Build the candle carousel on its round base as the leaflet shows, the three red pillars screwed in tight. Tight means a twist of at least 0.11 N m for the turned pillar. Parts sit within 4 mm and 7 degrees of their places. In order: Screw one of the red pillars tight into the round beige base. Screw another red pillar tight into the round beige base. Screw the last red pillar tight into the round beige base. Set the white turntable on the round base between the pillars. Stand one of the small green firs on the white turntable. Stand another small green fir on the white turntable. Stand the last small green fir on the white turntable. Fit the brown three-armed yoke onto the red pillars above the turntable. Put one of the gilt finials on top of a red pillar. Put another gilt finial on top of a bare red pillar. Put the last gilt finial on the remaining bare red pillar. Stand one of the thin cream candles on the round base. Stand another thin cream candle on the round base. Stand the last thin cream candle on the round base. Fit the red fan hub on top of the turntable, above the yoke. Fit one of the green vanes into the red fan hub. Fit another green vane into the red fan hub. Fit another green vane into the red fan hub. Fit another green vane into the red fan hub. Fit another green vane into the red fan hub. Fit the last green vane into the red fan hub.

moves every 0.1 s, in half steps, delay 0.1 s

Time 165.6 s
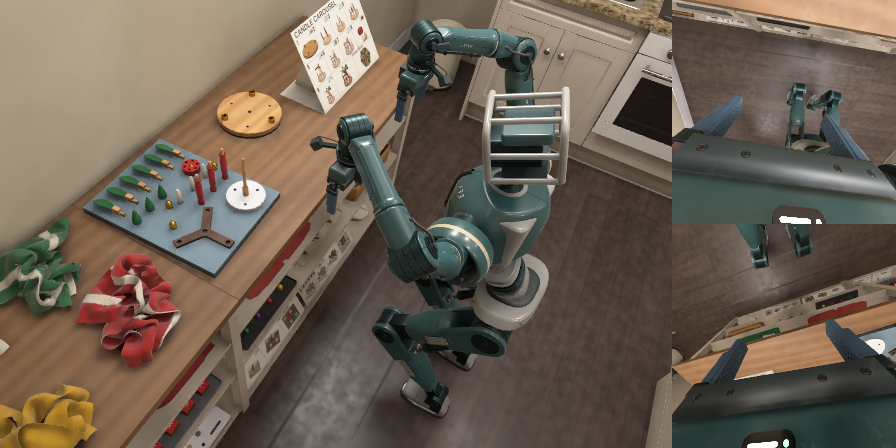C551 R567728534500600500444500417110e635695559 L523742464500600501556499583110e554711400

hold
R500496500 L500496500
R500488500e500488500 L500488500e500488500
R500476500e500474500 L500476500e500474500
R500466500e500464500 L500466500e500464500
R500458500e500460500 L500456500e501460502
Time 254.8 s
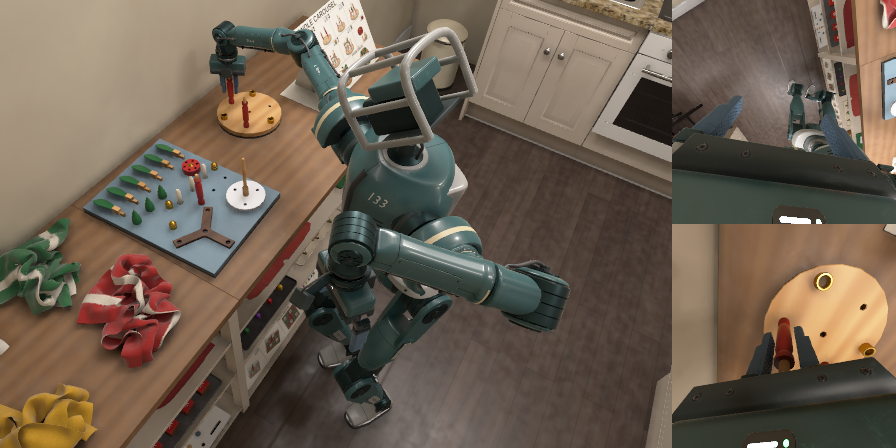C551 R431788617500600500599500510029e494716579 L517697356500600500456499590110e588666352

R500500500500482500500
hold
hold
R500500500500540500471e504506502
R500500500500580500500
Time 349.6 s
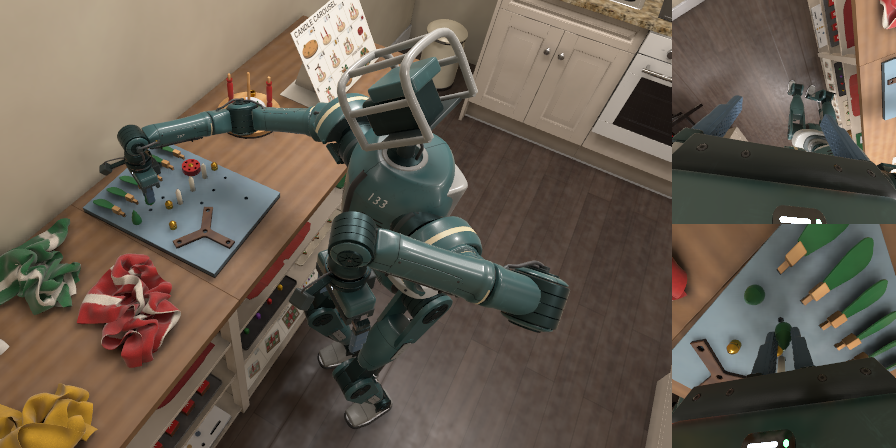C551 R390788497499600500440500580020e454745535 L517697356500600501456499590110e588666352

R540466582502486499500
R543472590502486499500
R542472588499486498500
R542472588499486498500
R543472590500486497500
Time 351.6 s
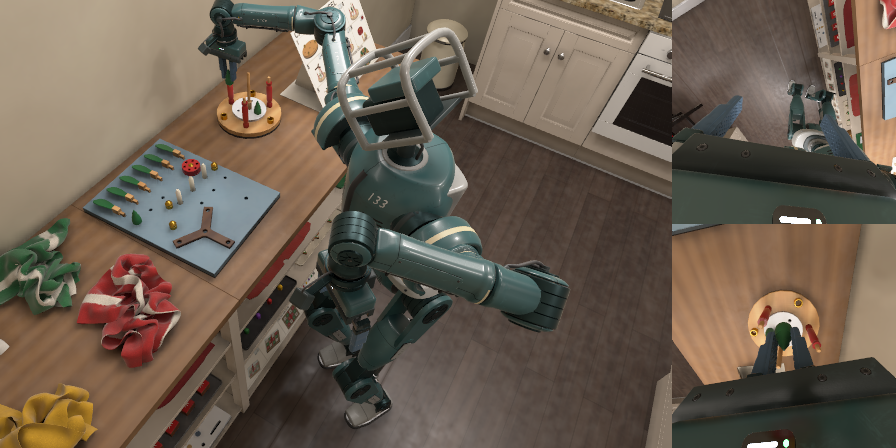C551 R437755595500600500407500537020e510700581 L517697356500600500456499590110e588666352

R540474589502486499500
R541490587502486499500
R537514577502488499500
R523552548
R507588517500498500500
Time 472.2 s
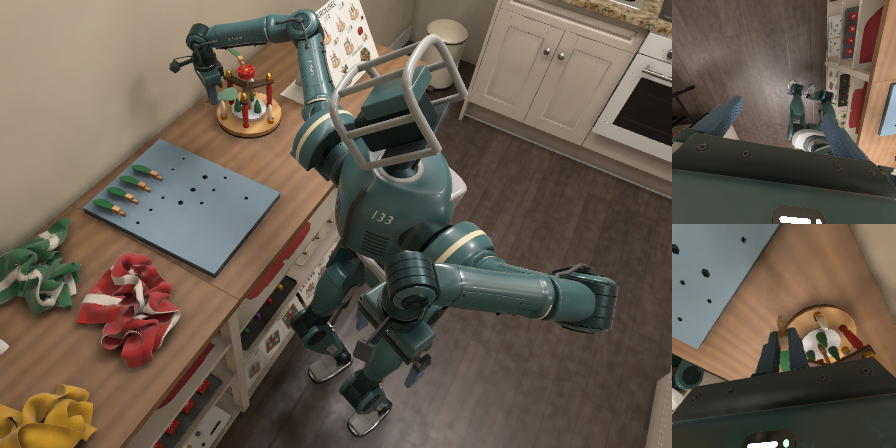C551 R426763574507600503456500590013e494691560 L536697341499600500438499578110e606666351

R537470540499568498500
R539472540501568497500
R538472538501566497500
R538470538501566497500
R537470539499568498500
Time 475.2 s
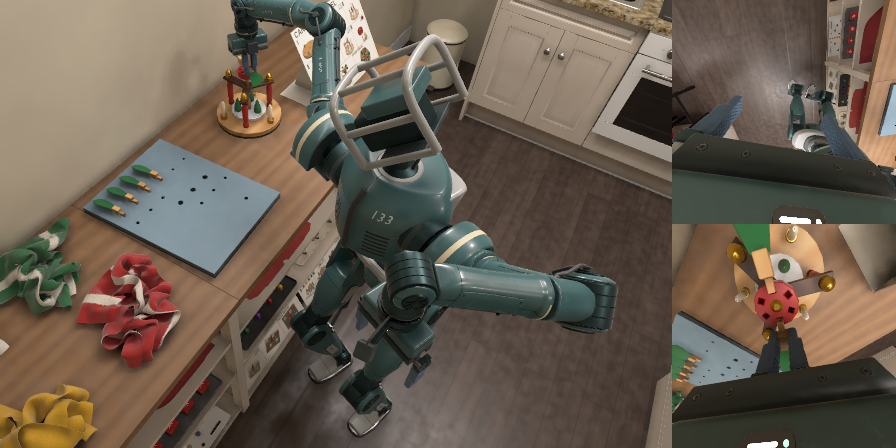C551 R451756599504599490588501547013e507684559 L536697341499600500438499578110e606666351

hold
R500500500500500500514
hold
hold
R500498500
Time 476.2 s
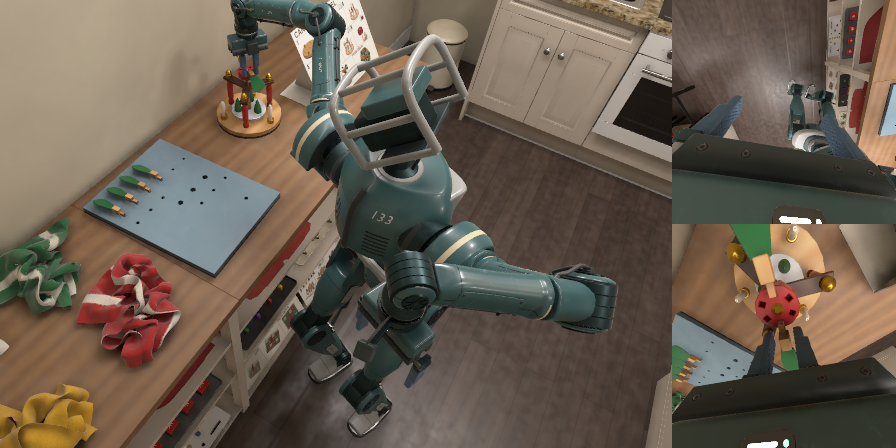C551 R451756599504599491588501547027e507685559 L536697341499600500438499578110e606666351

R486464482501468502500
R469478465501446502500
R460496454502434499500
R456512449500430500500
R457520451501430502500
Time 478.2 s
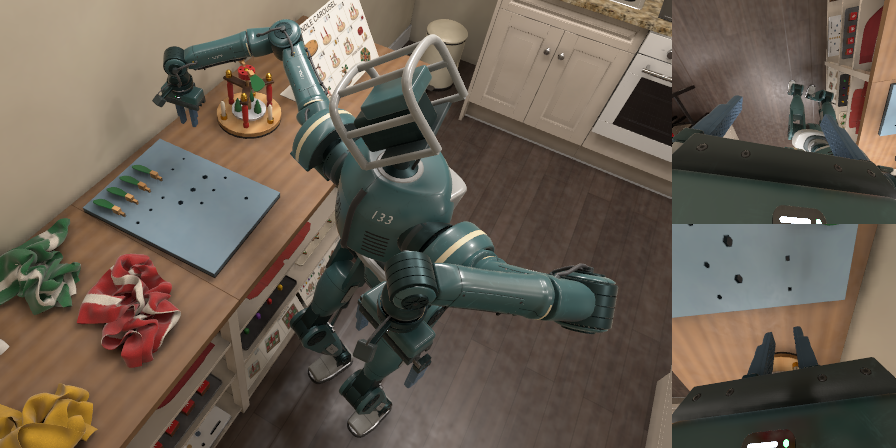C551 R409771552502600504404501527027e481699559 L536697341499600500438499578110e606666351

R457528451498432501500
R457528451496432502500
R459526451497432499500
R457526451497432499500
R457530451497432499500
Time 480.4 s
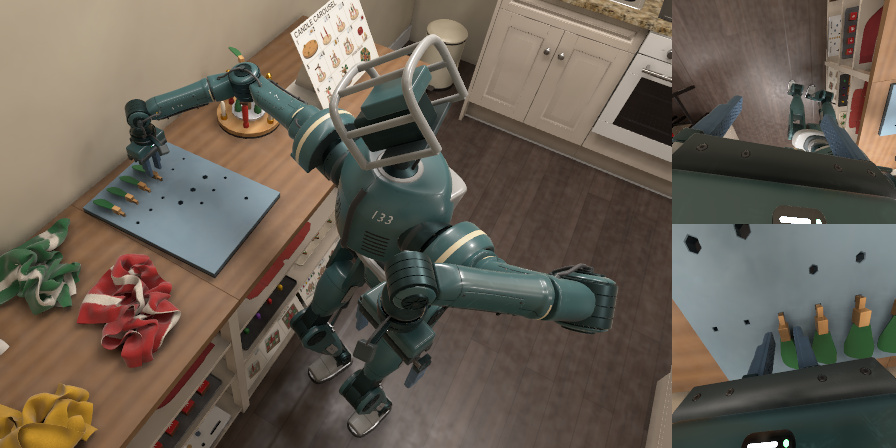C551 R386795525500600500455500411027e456724546 L536697341499600500438499578110e606666351

R500522500
hold
R500504500
hold
hold
R500500500500500500473
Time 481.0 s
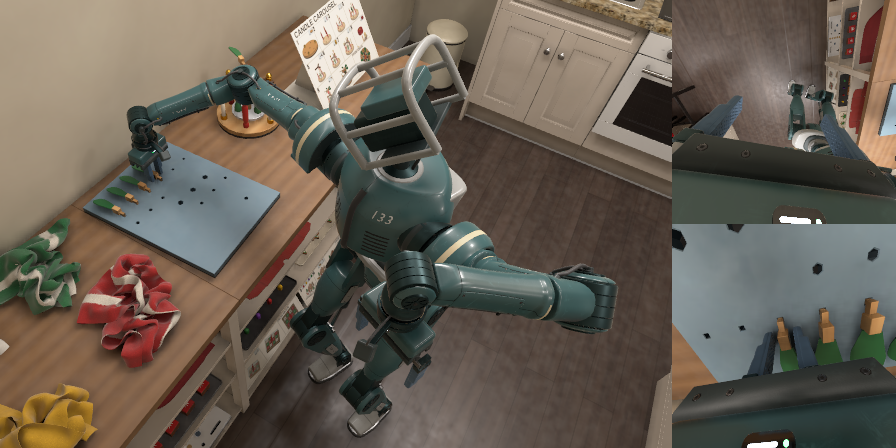C551 R386800525500600500455500411027e455725546 L536697341499600500438499578110e606666351

hold
hold
hold
hold
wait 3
R500488500
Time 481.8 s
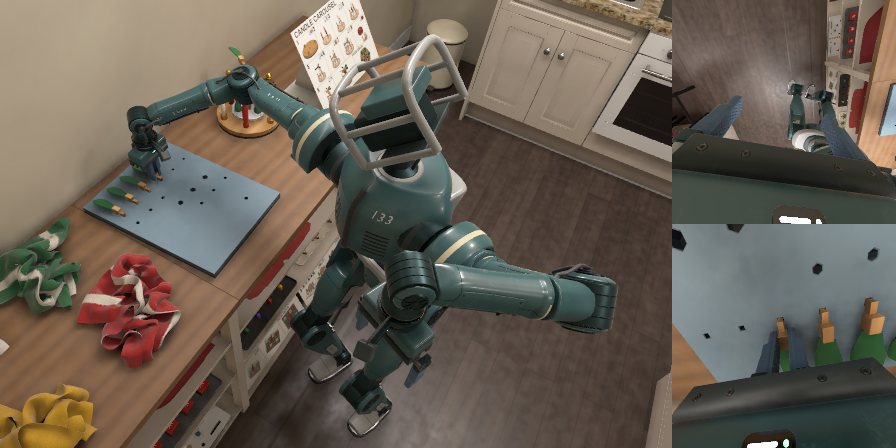C551 R386800525500600500455500411013e456725546 L536697341499600500438499578110e606666351

R500472500501502502500
R502456504501506502500
R507444510500512500500
R522438530499522498500
R537438549500530500500
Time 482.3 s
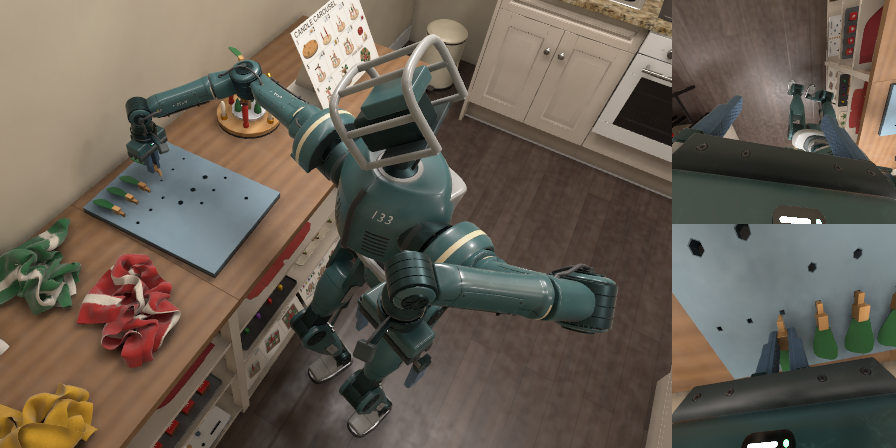C551 R386791526499600500451500413013e458722548 L536697341499600500438499578110e606666351

R544444561500534500500e553444536
R550454568500536500500e554454533
R550460570500536500500
R553462571502536499500
R553462571502536499500
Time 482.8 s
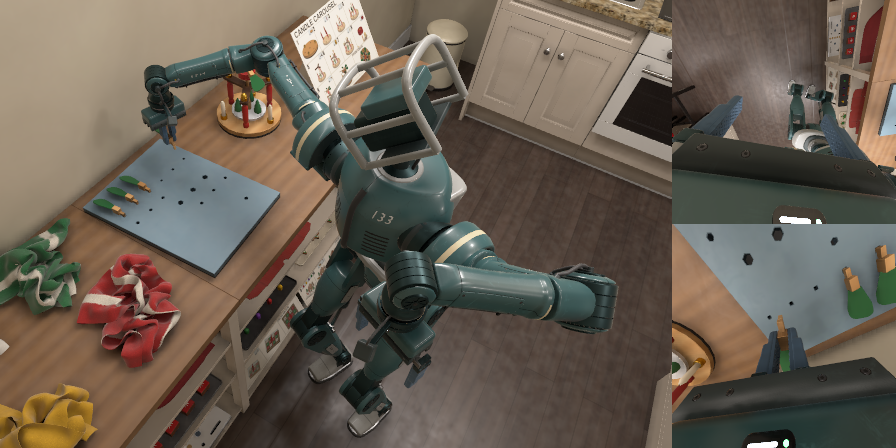C551 R398776543499600501426500433013e472707557 L536697341499600500438499578110e606665351

R551462571500534500500
R551460571500534500500
R551462571502536499500
R553462571502536499500
R551462571500534500500
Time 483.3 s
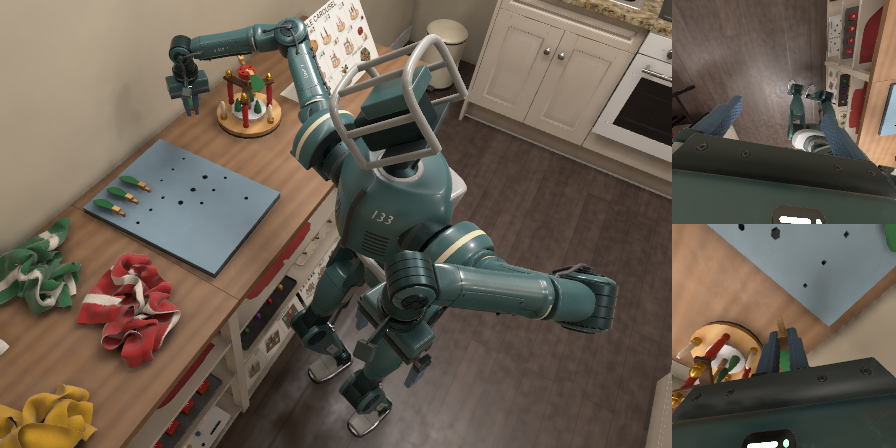C551 R413766563500600502408500462013e487696561 L536697341499600500438499578110e606666351

R551462571500534500500
R551462571502536499500e541488504
R553462571502536499500
R553462571502534499500
R551462571502534499500
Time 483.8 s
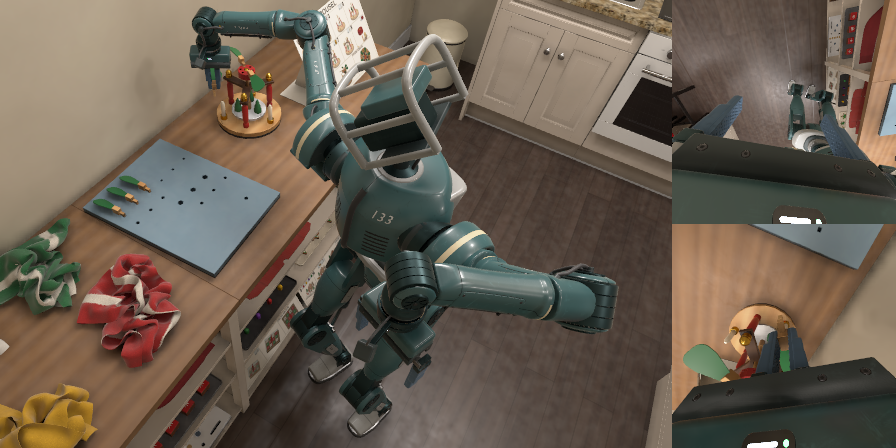C551 R427755583500600503400500495013e500691562 L536697341499600500438499578110e606665351

R551462571502536499500
R551462571502536499500
R552464573502534499500
R555472574502534499500
R553488571502534499500
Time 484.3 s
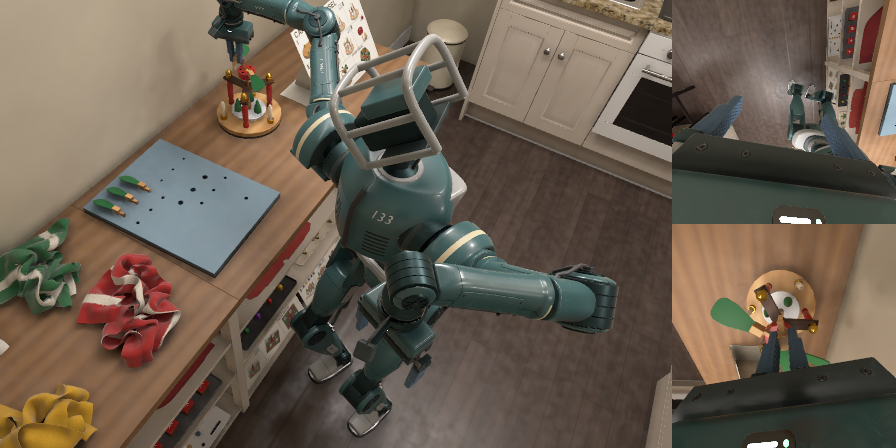C551 R442745603502600503404501529013e505688561 L536697341499600500438499578110e607665351

R540520557502532499500
R526546539502526499500
R513542520502516499500
R504526505
R499512498500500500500
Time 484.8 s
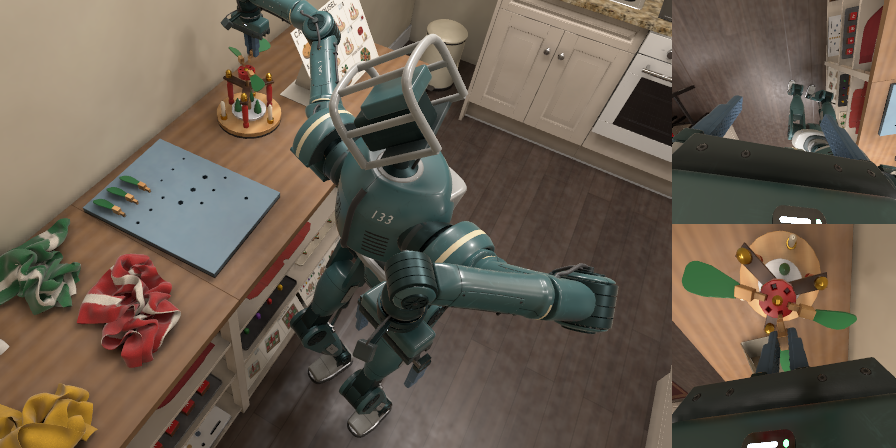C551 R452750616503600503415501553013e505692563 L536697341499600500438499578110e607665351

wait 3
R500500500
hold
hold
R500502500
R502508499501500502500
R503512501
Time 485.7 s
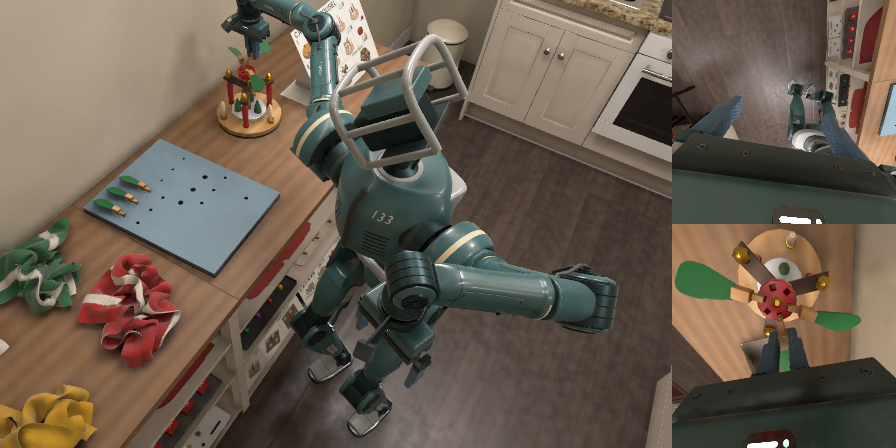C551 R452752616503600503415501553013e505693563 L536697341499600500438499578110e606665351

R503510501
R500510500
R500510500
R500512500
R500512500
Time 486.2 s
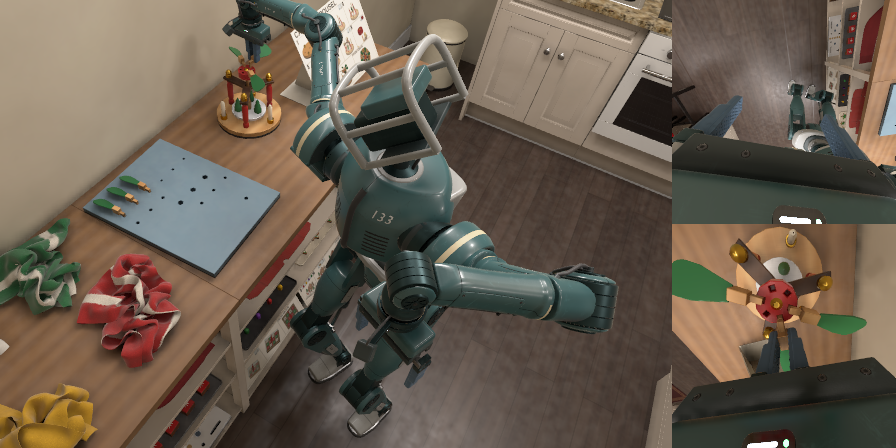C551 R452755616502600504415500553013e506694563 L536697341499600500438499578110e606665351

R500512500
R500508500
hold
hold
R500500500500500500514
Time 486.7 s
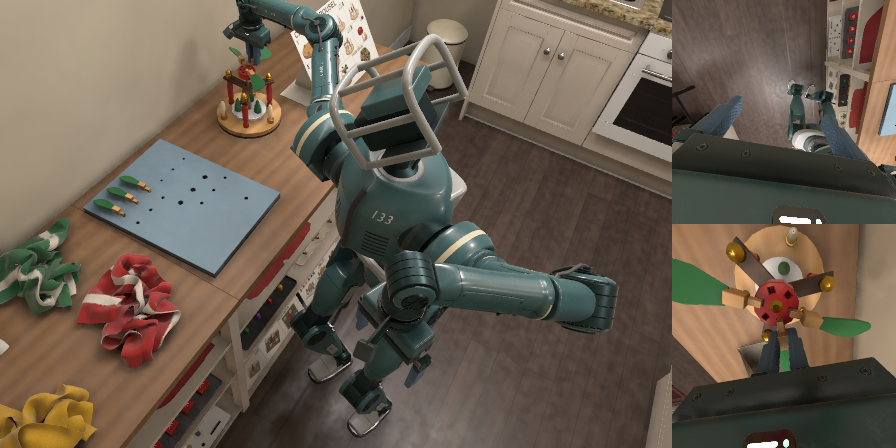C551 R452757616502600504415500553013e506695564 L536697341499600500438499578110e606665351

hold
hold
hold
hold
R500498500
R500494500
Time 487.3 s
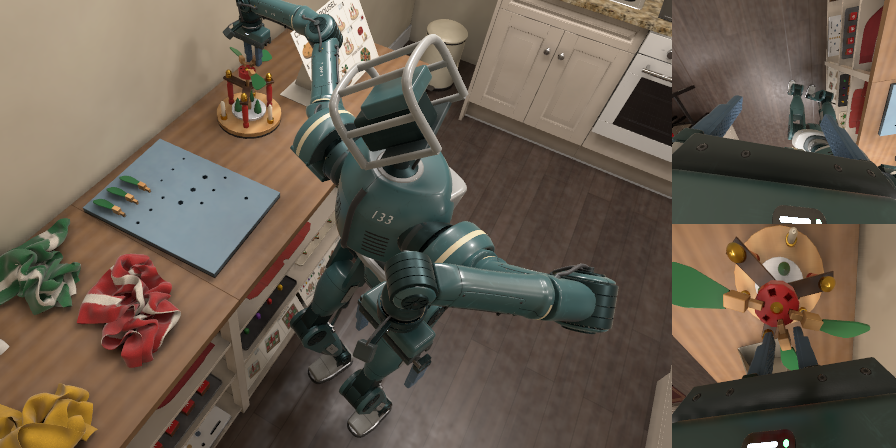C551 R452757616502600504415500553027e506695564 L536697341499600500438499578110e607665351

R499474498500496500500
R494456492500492500500
R477452467500480500500
R456462441500468500500
R445490426500466500500
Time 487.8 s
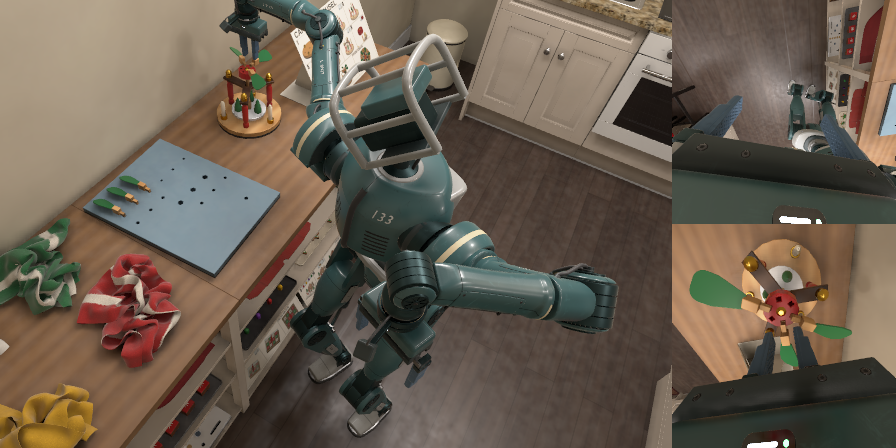C551 R448748611502600504410500543027e506691562 L536697341499600500438499578110e606665351

R443516420498464501500e496500500
R442530418498464501500e491510504
R443534420497464499500e481510502
R443534420497464499500
R444534418498464501500
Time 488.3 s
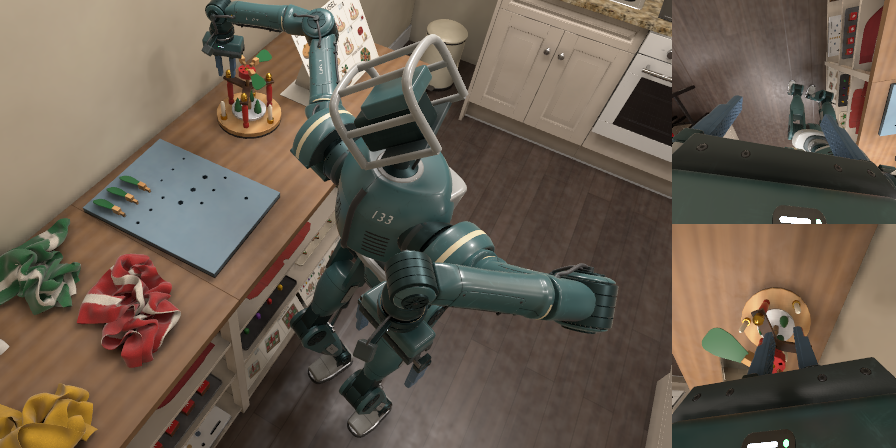C551 R433753589501600503400501509027e504690561 L536697341499600500438499578110e606666351

R445534419498464501500
R443534420498464501500
R443536420498466501500
R443536420497466499500
R443534420498464501500
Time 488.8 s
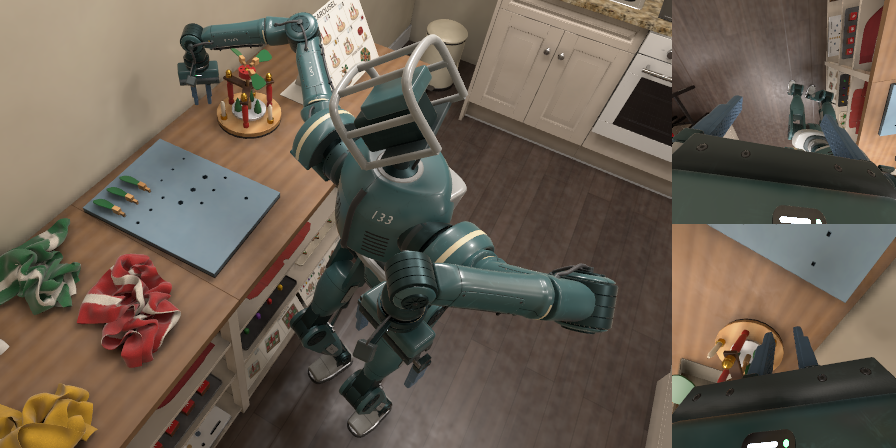C551 R417763567500600502403500475027e493693561 L536697341499600500438499578110e606666351

R445534419500464500500
R444534418500464500500
R443534420498464501500
R443534420498464501500
R443534420500464500500
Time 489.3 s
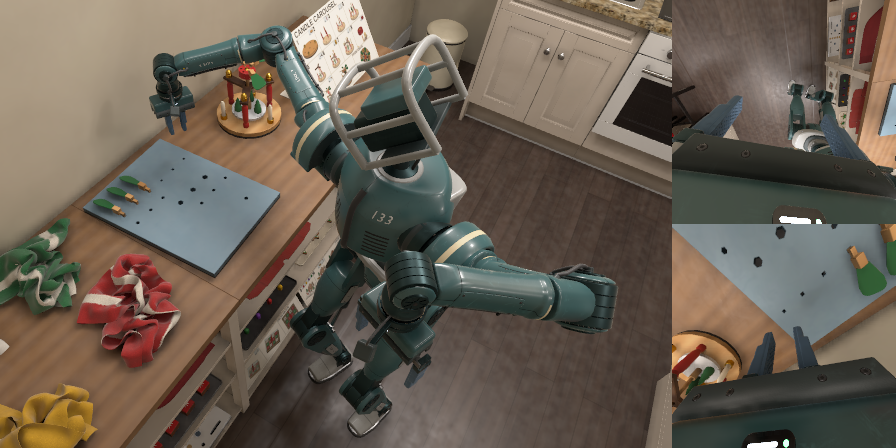C551 R401772544499600501417500444027e476702558 L536697341499600500438499578110e606666351

R443534420500464500500
R443534420499464498500
R444536422500466500500
R446540423498466501500
R454546435498468501500
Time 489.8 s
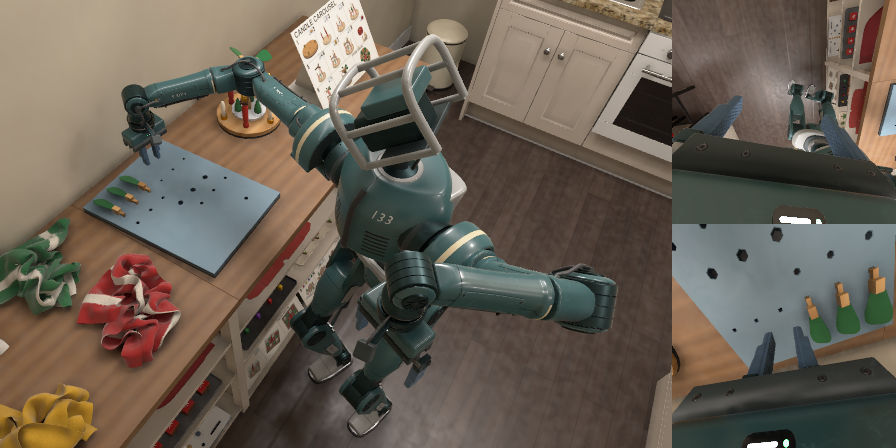C551 R386782522500600500441500419027e458720548 L536697341499600500438499578110e606666351

R466548452500474500500e463540455
R482536475501486502500
R494522492501496502500
R501512502
R501504502
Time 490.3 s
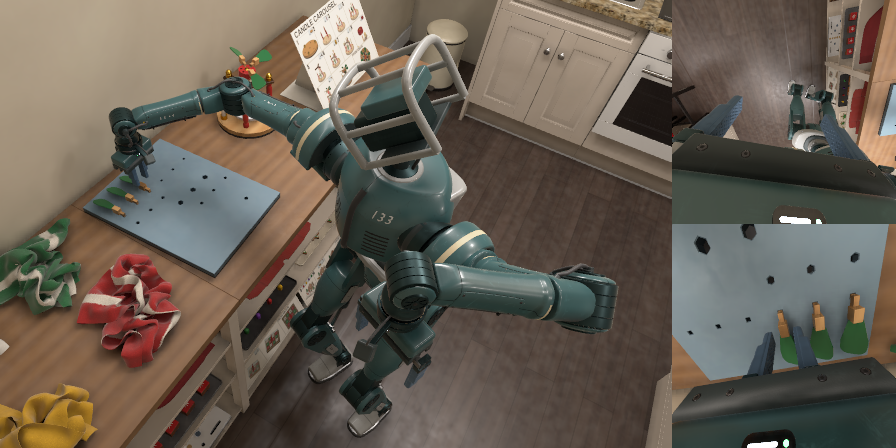C551 R380792513500600500455500411027e450730539 L536697341499600500438499578110e606666351

hold
hold
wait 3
R500508500
R500516500498498501500
R499524498
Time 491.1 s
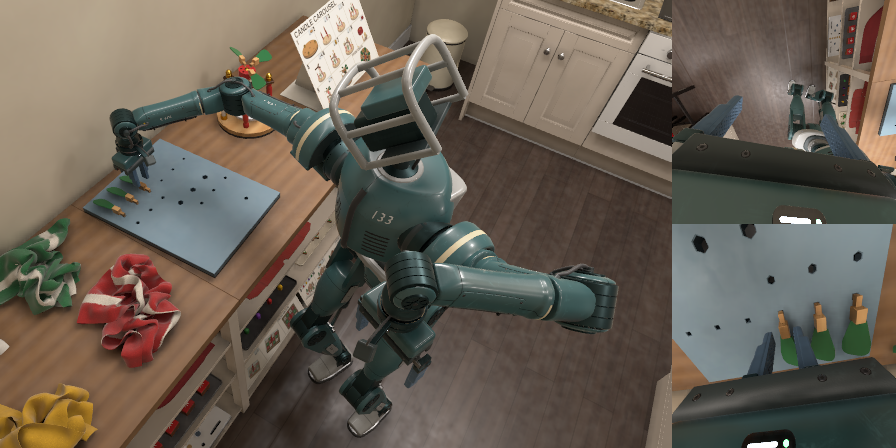C551 R380793513500600500455500411027e450730539 L536697341499600500438499578110e606666351

R500528500
R500528500
R500522500
R500512500
hold
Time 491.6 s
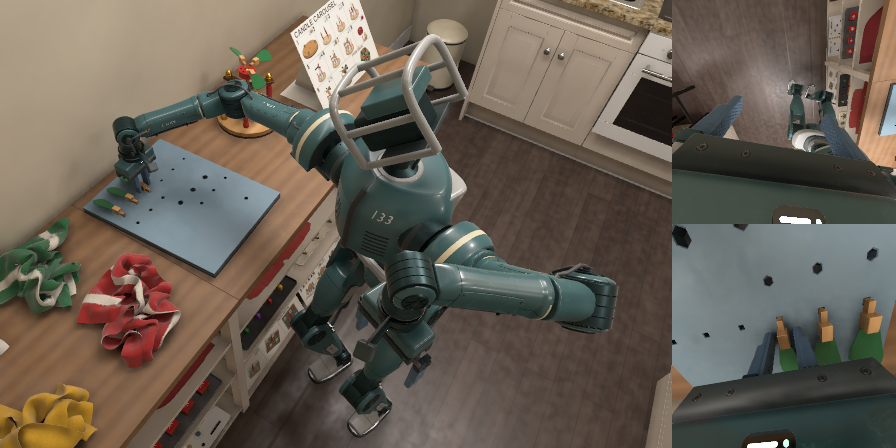C551 R379800513500600500455500411027e450732538 L536697341499600500438499578110e606666351

hold
R502500499500500500473
hold
R500500500
hold
hold
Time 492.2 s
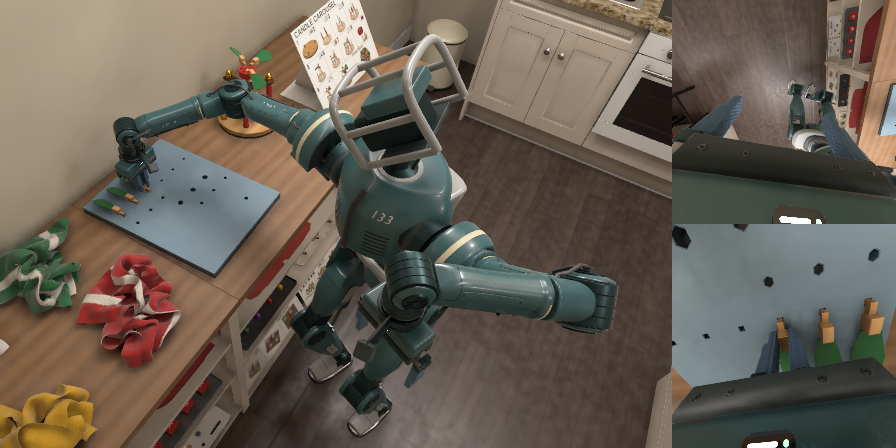C551 R380800513500600500455500411013e450732539 L536697341499600500438499578110e606666351

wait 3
R500488500
R500472500500502500500
R502460505500512500500
R507456510500526500500
R516458521500544500500
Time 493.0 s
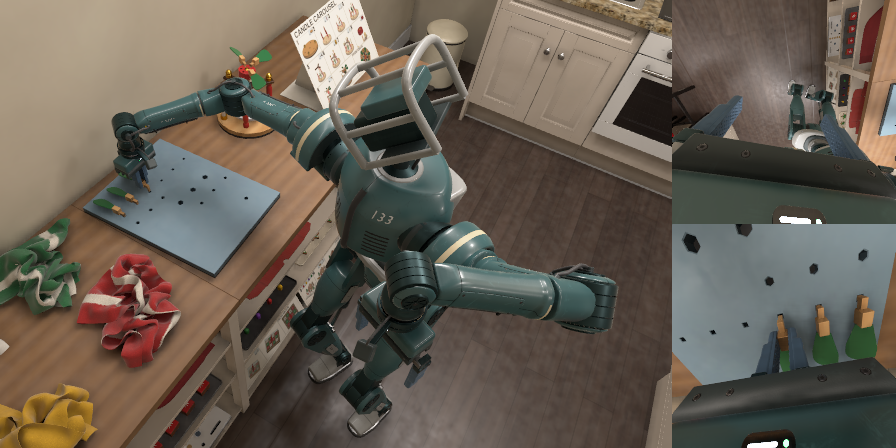C551 R380794514499600500452500412013e451730540 L536697341499600500438499578110e606666351

R524466535503560501500
R529470542503566501500
R530472544500568500500
R530476544500568500500
R532476543503568501500
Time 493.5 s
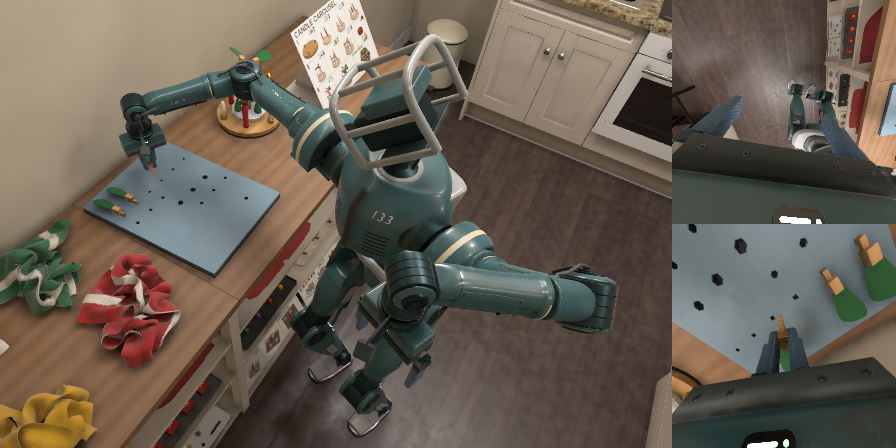C551 R386785523499600501413500450013e457721548 L536697341499600500438499578110e606666351

R533476545502568499500
R533476545502568499500
R532478543502568499500
R532478543502568499500
R531478545502568499500e533472516
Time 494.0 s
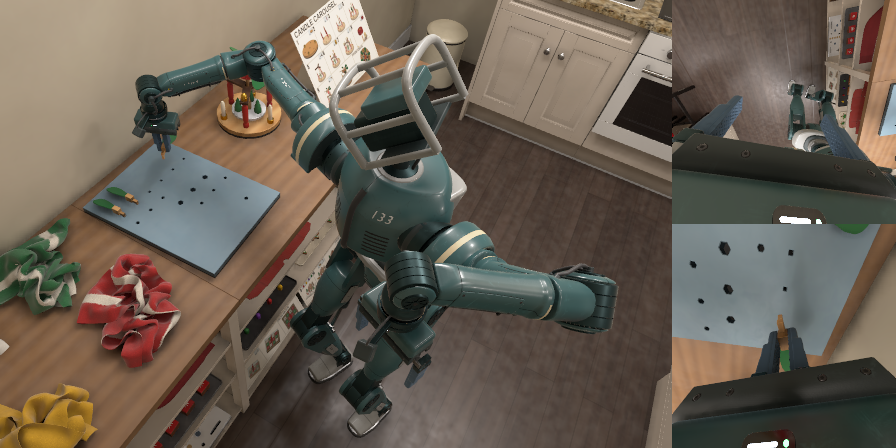C551 R395778535501600503401500514013e466710554 L536697341499600500438499578110e606666351

R533478545502568499500e532474514
R532476543502568499500e533470511
R532478543502568499500e531474510
R532478543502568499500
R532478543501566497500
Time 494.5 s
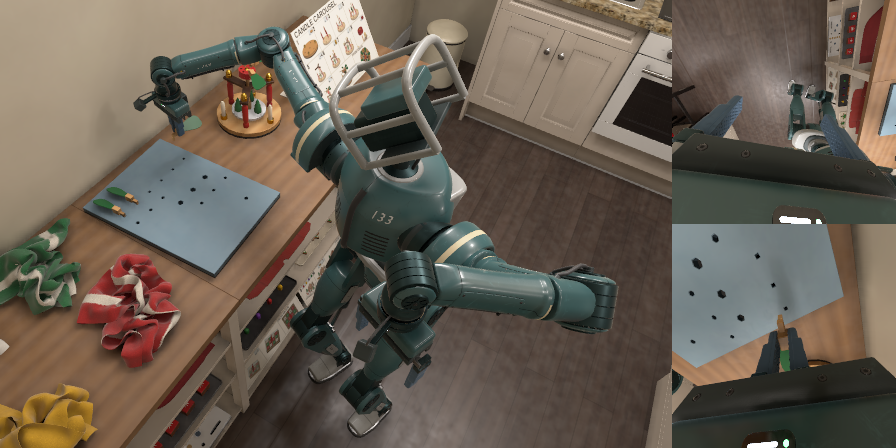C551 R404772547503600503430500571013e475702557 L536697341499600500438499578110e606665351

R532476543501566497500
R533476545501568497500
R532476543501568497500
R532478543501568497500
R532478543502568499500
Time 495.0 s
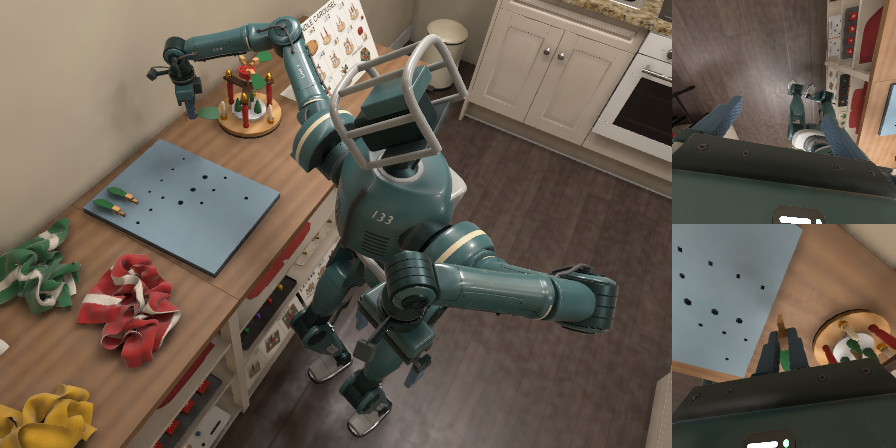C551 R413766559507600500488501599013e483695559 L536697341499600500438499578110e606665351

R532478543502566499500e528484503
R532476543499566498500
R529476542499568498500
R529478542499568498500
R532478543499568498500
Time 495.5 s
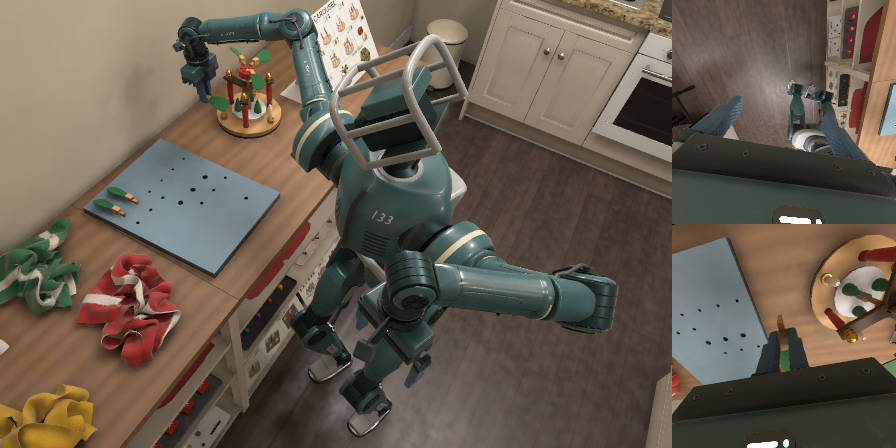C551 R422759571507600496551500586013e490689559 L536697341499600500438499578110e606666351

R532476543499568498500
R529476542499566498500
R529478542500566500500
R529478542500568500500e522490499
R530478544498568501500
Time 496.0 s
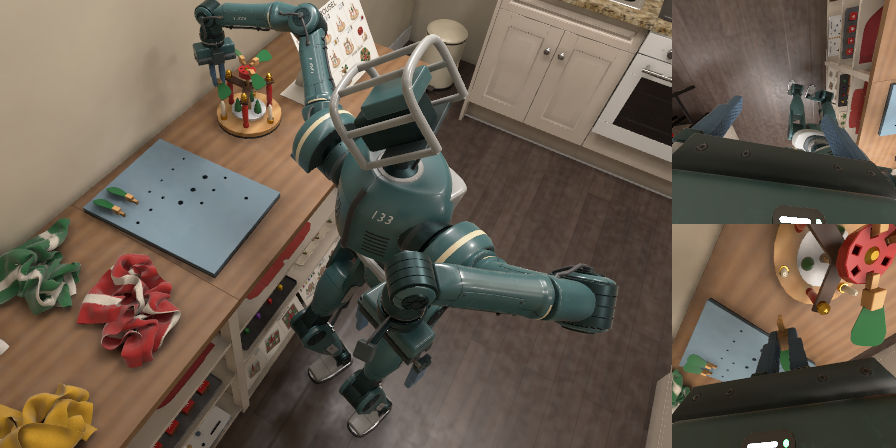C551 R430753583504600491593500538013e496684558 L536697341499600500438499578110e606666351

R530480544498566501500
R528480544500566500500
R528484544499568498500
R527494543498566501500
R525506537498556501500
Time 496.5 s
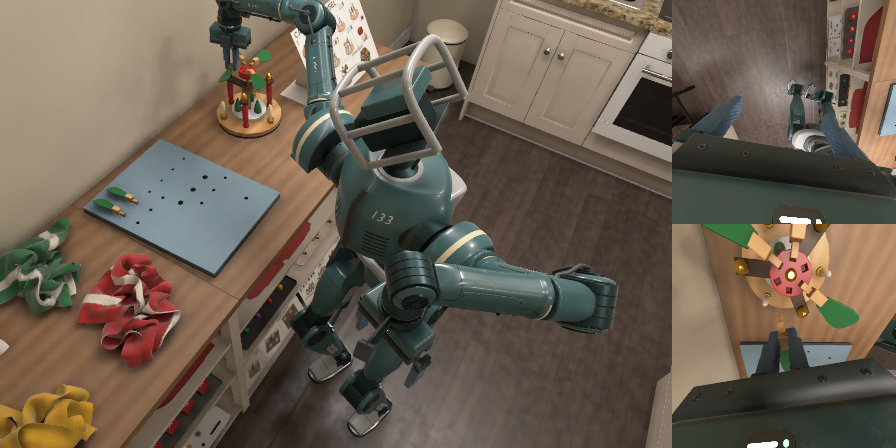C551 R438748595497599489596500473013e501682557 L536697341499600500438499578110e606666351

R516516521500534500500
R505518507
R500512500
hold
hold
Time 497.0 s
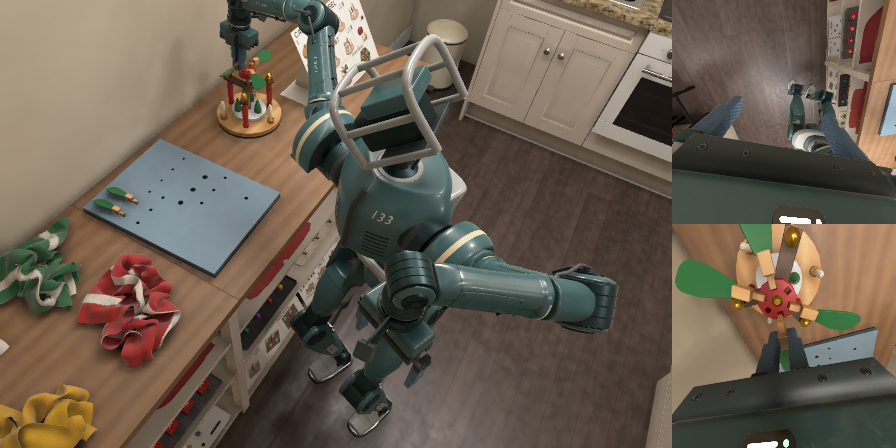C551 R442751600493599490585500448013e502682558 L536697341499600500438499578110e606666351

R500500500
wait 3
R500502500498500501500
R500506500495500504500
R500510500495500504500
R500512500
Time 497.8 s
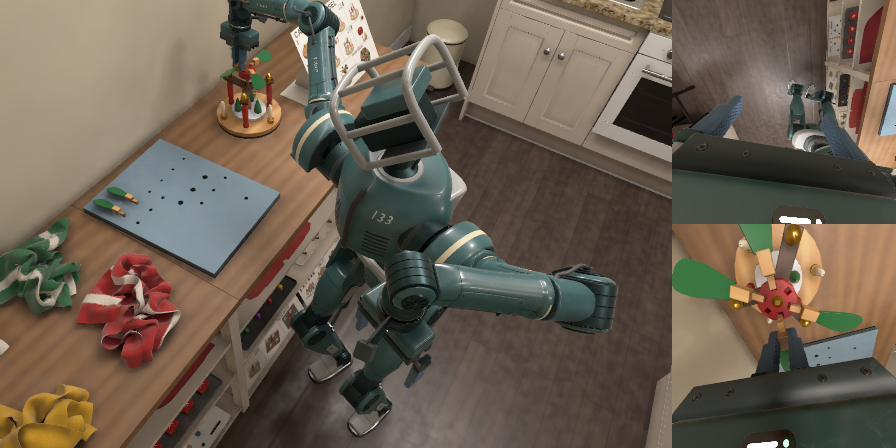C551 R442752600492599488585501448013e502683558 L536697341499600500438499578110e606666351

R500512500
R501510497
R499510498
R500512500
R499512498
